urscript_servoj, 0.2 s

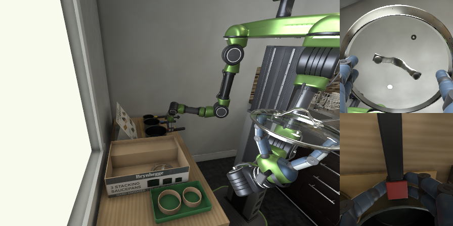R joints 39 -4 97 -33 -73 -115, 360 -506 99, 4 3 -100, 15 99 4, 24, tips 0 -20 144, 12 21 146, -12 21 146. L joints 10 10 87 -140 -84 85, 514 369 590, 0 0 100, -17 99 0, 122, tips 0 72 147, 12 -67 149, -12 -68 149. Torso joints 782. Base. Camera 923 515 768, -44 -80 -40, -88 47 3
servoj([0.6736, -0.0695, 1.6877, -0.5696, -1.2680, -2.0069]) # right
rq_move(207) # right
set_thumb([0.000, -0.020, 0.144]) # right
set_index([0.012, 0.021, 0.146]) # right
set_middle([-0.012, 0.021, 0.146]) # right
servoj([0.1754, 0.1832, 1.5151, -2.4372, -1.4713, 1.4908]) # left
rq_move(8) # left
set_thumb([0.000, 0.072, 0.147]) # left
set_index([0.012, -0.067, 0.149]) # left
set_middle([-0.012, -0.068, 0.149]) # left
set_torso([0.782])
set_base([0.000, 0.000, 0.0000])

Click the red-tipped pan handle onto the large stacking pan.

servoj([0.6732, -0.0687, 1.6915, -0.5715, -1.2717, -2.0082]) # right
rq_move(238) # right
set_thumb([0.000, 0.006, 0.132]) # right
set_index([0.012, -0.001, 0.138]) # right
set_middle([-0.012, -0.001, 0.137]) # right
servoj([0.1757, 0.1827, 1.5181, -2.4375, -1.4697, 1.4897]) # left
rq_move(0) # left
set_thumb([0.000, 0.098, 0.131]) # left
set_index([0.012, -0.090, 0.138]) # left
set_middle([-0.012, -0.090, 0.138]) # left
set_base([0.000, 0.000, 0.0002])
